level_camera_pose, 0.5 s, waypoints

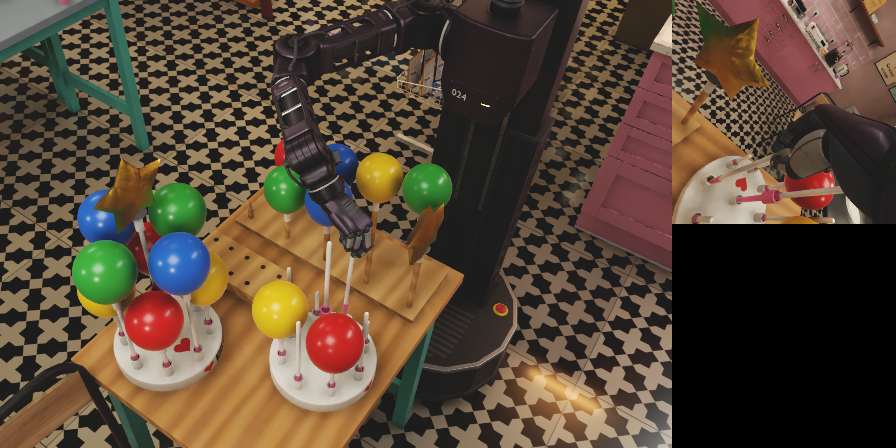R 71 923 784, 0 99 -15, 83 -9 -55, 2, tips 13 31 104, 19 45 105, 5 46 105, -8 34 51, -18 34 46. Base. Camera 1204, 3 74 67, 100 -4 0
R518731446500599485583491445002t500500500i500500500m500500500r500500500l500500500 B500500500

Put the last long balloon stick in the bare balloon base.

R519732446500599485583491445000t500502499i500498499m500499499l500500501
